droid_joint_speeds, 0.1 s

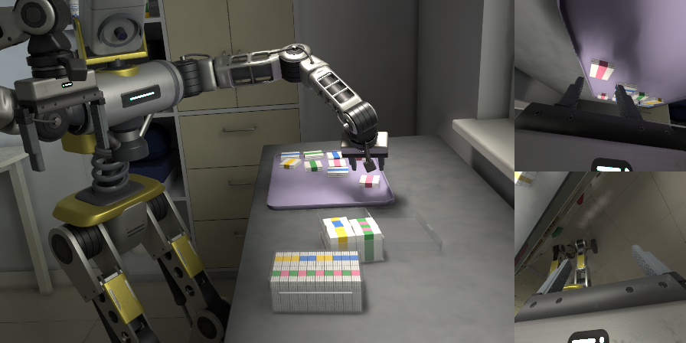R joints -6 113 33 114 -57 102 -144, 316 -342 308, 0 0 -100, 0 -100 0, 110. L joints 96 36 -118 72 -102 100 -36, 499 380 74, -19 61 -77, -95 -31 -1, 58. Torso joints 366. Base. Camera 1012 -797 518, -56 76 -33, 82 57 -8

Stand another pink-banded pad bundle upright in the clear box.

[0.01, -0.01, 0.00, 0.00, 0.00, 0.00, 0.00, 0.00, -0.06, -0.05, -0.09, -0.04, -0.11, 0.01, 0.02, 0.47, 0.000, 0.000, 0.000, 0.00]
